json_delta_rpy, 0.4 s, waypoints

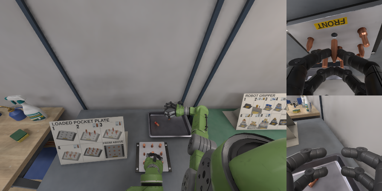R 564 -318 141, 55 79 -29, 82 -57 0, 22, tips 19 -19 131, 18 19 131, -18 19 131, -18 -19 131. L 276 -136 82, 50 -28 -82, 49 87 0, 6, tips 18 11 147, 18 -12 146, -18 -5 146, -18 6 146. Base. Camera 112 -23 773, 70 -19 -68, -27 -96 0

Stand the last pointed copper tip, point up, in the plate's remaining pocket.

{"right": {"position": {"x": -0.1, "y": 0.0, "z": 0.0}, "grip": 0.18, "thumb": {"thumb_x": 0.0, "thumb_y": 0.1, "thumb_z": 0.0}, "index": {"index_x": 0.0, "index_y": 1.0, "index_z": -0.1}, "middle": {"middle_x": 0.0, "middle_y": 0.1, "middle_z": -0.1}, "ring": {"ring_x": 0.0, "ring_y": 0.1, "ring_z": -0.1}}, "left": {"position": {"x": -0.9, "y": -0.6, "z": -8.6}, "rotation": {"roll": -0.1, "pitch": 0.2, "yaw": -0.1}, "grip": 0.00, "thumb": {"thumb_x": 0.1, "thumb_y": -14.6, "thumb_z": -6.7}, "index": {"index_x": 0.0, "index_y": 20.9, "index_z": -9.9}, "middle": {"middle_x": 0.0, "middle_y": 17.7, "middle_z": -9.7}, "ring": {"ring_x": 0.0, "ring_y": -17.9, "ring_z": -9.8}}, "base": {"forward": 0.1, "left": 0.0, "turn_left": 0.0}}
